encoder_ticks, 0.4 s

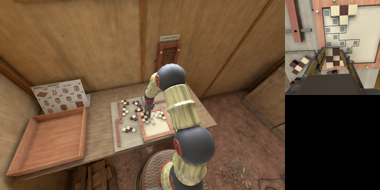R joints -3 22 38 94 0 26 89, 548 32 64, 0 0 -100, -100 -7 0, 54. Torso joints 303. Base. Camera 54 178 969, 62 -11 -77, -18 -98 0
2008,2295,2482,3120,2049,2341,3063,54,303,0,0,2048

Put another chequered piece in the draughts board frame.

2007,2305,2487,3116,2049,2331,3065,46,303,0,0,2048
